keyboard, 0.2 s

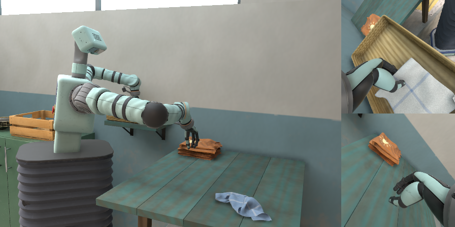R 104 386 1427, 0 100 0, 66 0 75, 17, tips 13 25 105, 18 54 105, 3 54 105. L -233 335 1988, -45 87 20, -79 -49 35, 0, tips 13 -33 103, 18 -46 104, 4 -46 104. Base. Camera 1324, 0 16 99, 100 -3 0

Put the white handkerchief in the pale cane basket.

L> r1 thumb 0 4 1 index 0 -3 1 middle 0 -2 1
